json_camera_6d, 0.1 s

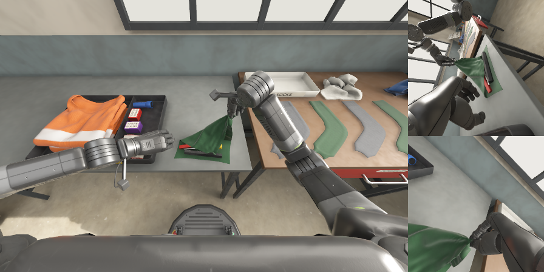R 113 -92 574, 1 58 82, -5 -82 58, 0, tips 14 41 125, 21 51 126, 5 51 126, -13 47 121, -28 49 109. L -167 37 561, 0 -1 100, -98 21 0, 35, tips 15 -22 124, 21 -72 125, 4 -72 125, -12 -72 122, -28 -74 109. Base. Head 0 52. Camera 561, 0 -58 -82
{"right": {"position": [0.113, -0.092, 0.574], "rotation": [-0.999, 0.043, -0.024, -0.049, -0.816, 0.576], "gripper": 0.000, "thumb": [0.014, 0.041, 0.125], "index": [0.021, 0.051, 0.126], "middle": [0.005, 0.051, 0.126], "ring": [-0.013, 0.047, 0.121], "little": [-0.028, 0.049, 0.109]}, "left": {"position": [-0.167, 0.037, 0.561], "rotation": [0.208, 0.978, 0.012, -0.978, 0.208, 0.000], "gripper": 0.035, "thumb": [0.015, -0.022, 0.124], "index": [0.021, -0.072, 0.125], "middle": [0.004, -0.072, 0.125], "ring": [-0.012, -0.072, 0.122], "little": [-0.028, -0.074, 0.109]}, "base": [0.000, 0.000, 0.000], "head": [0.002, 0.908]}

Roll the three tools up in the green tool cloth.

{"right": {"position": [0.116, -0.117, 0.591], "rotation": [-0.999, 0.024, -0.020, -0.032, -0.816, 0.577], "gripper": 0.000, "thumb": [0.022, 0.087, 0.095], "index": [0.018, 0.023, 0.111], "middle": [0.005, 0.036, 0.117], "ring": [-0.013, 0.047, 0.121], "little": [-0.028, 0.049, 0.109]}, "left": {"position": [-0.167, 0.038, 0.561], "rotation": [0.209, 0.978, 0.011, -0.978, 0.209, 0.000], "gripper": 0.035, "thumb": [0.015, -0.022, 0.124], "index": [0.021, -0.072, 0.125], "middle": [0.004, -0.072, 0.125], "ring": [-0.013, -0.071, 0.122], "little": [-0.028, -0.074, 0.109]}, "base": [0.000, 0.000, 0.000], "head": [0.001, 0.908]}
